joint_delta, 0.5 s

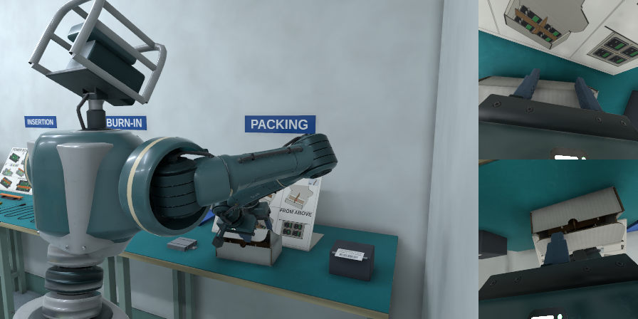R joints 100 27 -124 123 -149 66 107, 471 -65 101, 69 14 -71, -21 98 -1, 0. L joints 86 3 -109 54 -99 55 73, 638 -2 55, 39 -9 -92, 22 -96 19, 65. Torso joints 435. Base. Camera -351 -694 493, 77 62 -14, 63 -78 -1

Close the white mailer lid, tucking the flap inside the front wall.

R488497499484487494501500 L504503497539493498516501 B500500500
